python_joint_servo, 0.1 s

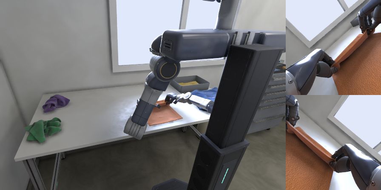R joints 56 -6 -55 80 42 -17 -51, 528 -120 837, 46 12 -88, 86 21 47, 0, tips 17 43 123, 22 54 126, 3 48 125, -13 47 121, -28 49 109. L joints 78 21 -112 80 -25 -12 48, 519 92 837, 45 -16 -88, -82 31 -47, 0, tips 16 -40 124, 22 -52 126, 4 -49 126, -13 -47 122, -28 -49 110. Torso joints 692. Base. Camera -445 528 1491, 82 -36 -46, -38 -92 4
right.servo_j([0.979, -0.107, -0.966, 1.400, 0.729, -0.305, -0.891])
right.gripper.move(0.000)
right.move_thumb(0.017, 0.043, 0.123)
right.move_index(0.022, 0.054, 0.126)
right.move_middle(0.003, 0.048, 0.125)
right.move_ring(-0.013, 0.047, 0.121)
right.move_little(-0.028, 0.049, 0.109)
left.servo_j([1.358, 0.359, -1.950, 1.402, -0.435, -0.204, 0.831])
left.gripper.move(0.000)
left.move_thumb(0.016, -0.040, 0.124)
left.move_index(0.022, -0.052, 0.126)
left.move_middle(0.004, -0.049, 0.126)
left.move_ring(-0.013, -0.047, 0.122)
left.move_little(-0.028, -0.049, 0.110)
torso.move(0.692)
base.move(0.000, 0.000, 0.000)

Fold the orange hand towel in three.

right.servo_j([0.954, -0.120, -0.932, 1.388, 0.786, -0.291, -0.965])
right.move_thumb(0.022, 0.081, 0.099)
right.move_index(0.018, 0.027, 0.113)
right.move_middle(0.006, 0.036, 0.118)
right.move_ring(-0.013, 0.046, 0.121)
left.servo_j([1.382, 0.350, -1.966, 1.390, -0.446, -0.185, 0.830])
left.move_thumb(0.022, -0.082, 0.098)
left.move_index(0.018, -0.025, 0.111)
left.move_middle(0.005, -0.035, 0.117)
left.move_ring(-0.013, -0.047, 0.121)
